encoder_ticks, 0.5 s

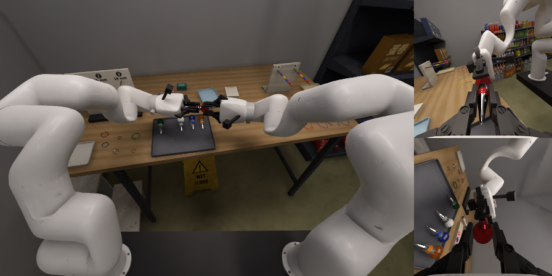R joints 28 11 -17 124 106 75 141, 548 -12 178, 17 98 -4, 11 2 99, 33. L joints 3 26 0 105 87 97 -141, 559 53 178, -17 -98 3, -97 17 -17, 18. Camera -24 0 644, 66 0 -75, -1 -100 0
2368,2169,1857,3461,3250,2904,3647,33,2078,2348,2048,3239,3034,3149,443,18

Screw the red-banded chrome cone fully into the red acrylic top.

2369,2169,1858,3459,3252,2904,3649,0,2079,2348,2049,3238,3033,3148,441,30
